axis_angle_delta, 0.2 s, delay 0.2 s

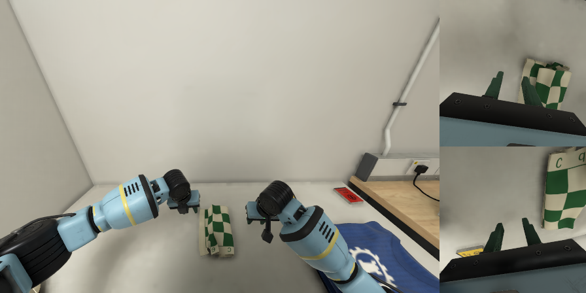R 554 -138 923, 36 10 -93, -4 100 9, 40. L 609 126 916, 33 -7 -94, 3 -100 8, 40. Base. Head 0 25. Camera 165 0 1420, 91 0 -42, 0 -100 0

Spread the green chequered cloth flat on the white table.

right position: 0.2 -0.1 0.3; rotation: 0.01 -1.00 0.02 1.3
left position: 0.2 0.0 0.4; rotation: 0.01 -1.00 -0.02 1.1
base: 0.0 0.0 0.0
head: 0.0 0.1
